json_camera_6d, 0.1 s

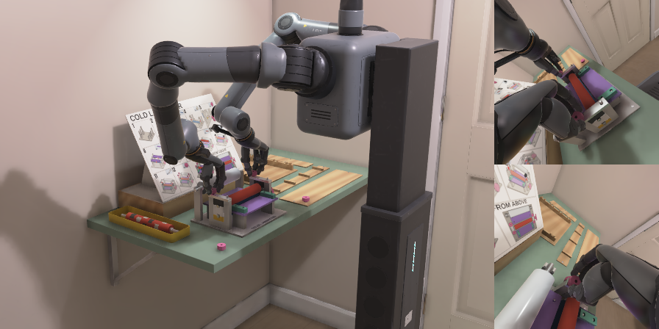R 19 21 2133, 0 95 31, 64 -24 73, 16, tips 16 31 123, 25 64 125, 6 62 124, -13 40 59. L -104 75 1972, 0 95 31, -64 24 -73, 15, tips 17 -31 123, 25 -62 124, 6 -63 123, -13 -40 59. Base. Camera 799, 0 -95 -31
{"right": {"position": [0.019, 0.021, 2.133], "rotation": [-0.766, -0.201, 0.611, 0.643, -0.237, 0.728], "gripper": 0.016, "thumb": [0.016, 0.031, 0.123], "index": [0.025, 0.064, 0.125], "middle": [0.006, 0.062, 0.124], "ring": [-0.013, 0.040, 0.059]}, "left": {"position": [-0.104, 0.075, 1.972], "rotation": [0.766, 0.197, -0.612, -0.643, 0.235, -0.729], "gripper": 0.015, "thumb": [0.017, -0.031, 0.123], "index": [0.025, -0.062, 0.124], "middle": [0.006, -0.063, 0.123], "ring": [-0.013, -0.040, 0.059]}, "base": [0.000, 0.000, 0.000]}

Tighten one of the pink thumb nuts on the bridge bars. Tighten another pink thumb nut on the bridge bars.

{"right": {"position": [0.019, 0.021, 2.135], "rotation": [-0.406, -0.278, 0.870, 0.914, -0.122, 0.388], "gripper": 0.001, "thumb": [0.020, 0.044, 0.119], "index": [0.024, 0.055, 0.122], "middle": [0.006, 0.056, 0.122], "ring": [-0.013, 0.041, 0.057]}, "left": {"position": [-0.105, 0.073, 1.976], "rotation": [0.415, 0.279, -0.866, -0.910, 0.127, -0.395], "gripper": 0.000, "thumb": [0.020, -0.061, 0.110], "index": [0.024, -0.049, 0.119], "middle": [0.006, -0.050, 0.117], "ring": [-0.013, -0.041, 0.057]}, "base": [0.000, 0.000, 0.000]}
